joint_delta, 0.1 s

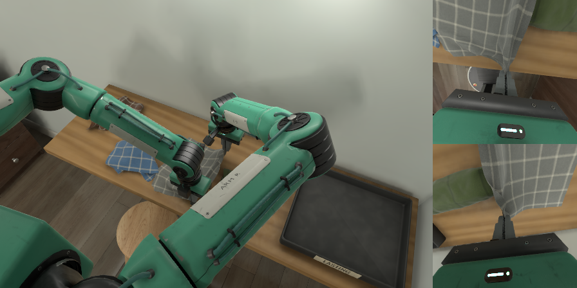R joints 93 30 -127 79 -83 55 56, 674 -240 93, 5 -2 -100, 16 99 -1, 3. L joints 85 -12 -115 80 89 -65 84, 456 -197 94, -1 -1 -100, -17 -98 1, 2. Torso joints 797. Base. Camera 85 -393 927, 57 18 -80, 31 -95 0

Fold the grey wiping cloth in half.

R496496519514442498573502 L511531500535497501483499 T502 B500500500
